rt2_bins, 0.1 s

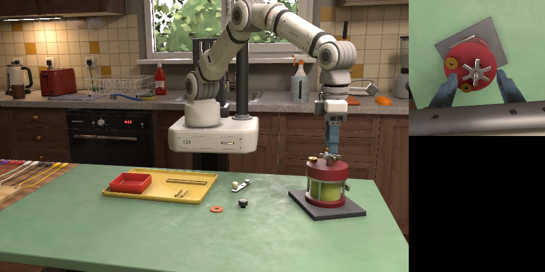R 581 425 171, 0 0 -100, 100 -1 0, 60. Base. Camera 1568 271 438, -96 -17 -24, -17 99 -2

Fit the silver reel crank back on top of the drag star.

0 125 122 133 129 127 138 116 128 128 128
